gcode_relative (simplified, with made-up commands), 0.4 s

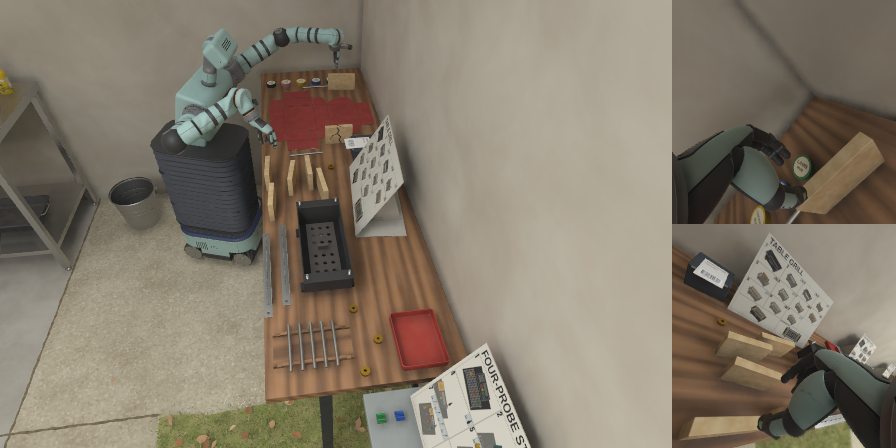R 490 -350 1051, 0 0 -100, 94 -34 0, 31, tips 13 9 104, 13 69 105, 5 37 62. L 608 491 1011, 0 0 -100, 23 -97 0, 38, tips 12 -14 104, 18 -65 105, 4 -65 105. Base. Camera 1018 -1669 2026, -13 69 -72, 98 19 0

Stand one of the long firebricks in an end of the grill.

T1 G91 G1 X0.0 Y0.1 Z0.0 A0.0 B0.0 C0.0 S30.8
T2 G91 G1 X0.0 Y0.0 Z0.0 A0.0 B0.0 C0.0 S38.0
M100 (base) 0.8 19.6 -0.8
